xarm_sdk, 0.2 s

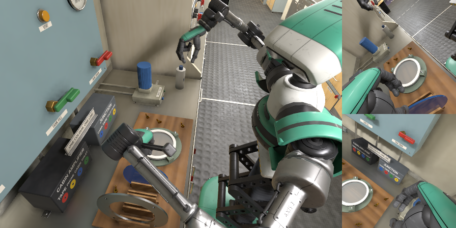R 417 -175 318, -6 24 -97, 97 26 0, 20, tips 15 29 125, 24 64 125, 6 64 126, -10 41 66, -22 39 59. L 469 251 194, 0 -1 -100, -5 100 -1, 25, tips 15 -27 124, 23 -67 125, 6 -67 126, -10 -40 66, -22 -39 59. Base. Camera 325 604 722, 14 -72 -68, -97 -23 4
right.set_servo_cartesian([417.3, -174.9, 318.3, 179.9, -14.2, 104.8])
right.set_gripper_position(176)
right.move_thumb(15.1, 29.4, 124.5)
right.move_index(23.8, 64.4, 125.4)
right.move_middle(6.3, 64.3, 125.6)
right.move_ring(-10.0, 40.5, 65.8)
right.move_little(-21.5, 39.3, 59.3)
left.set_servo_cartesian([468.7, 251.5, 194.0, -179.5, 0.0, -176.9])
left.set_gripper_position(219)
left.move_thumb(15.2, -27.2, 124.4)
left.move_index(23.2, -66.7, 125.1)
left.move_middle(6.4, -67.0, 125.5)
left.move_ring(-9.7, -40.0, 66.1)
left.move_little(-21.5, -39.0, 59.4)
base.move(0.0, 0.0, 0.0)

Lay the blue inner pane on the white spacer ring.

right.set_servo_cartesian([417.4, -175.5, 318.0, 180.0, -14.2, 104.8])
right.set_gripper_position(175)
right.move_thumb(15.3, 29.1, 124.0)
right.move_index(23.8, 64.5, 125.4)
right.move_middle(6.8, 64.1, 124.8)
right.move_ring(-10.0, 40.6, 65.6)
right.move_little(-21.3, 39.3, 59.3)
left.set_servo_cartesian([467.9, 265.3, 193.1, -179.6, 0.0, -176.8])
left.set_gripper_position(228)
left.move_thumb(15.4, -26.7, 124.4)
left.move_index(23.4, -66.5, 125.1)
left.move_middle(6.4, -67.3, 125.7)
left.move_ring(-10.2, -40.2, 66.2)
left.move_little(-21.2, -38.5, 59.5)
base.move(0.0, 0.1, 0.0)
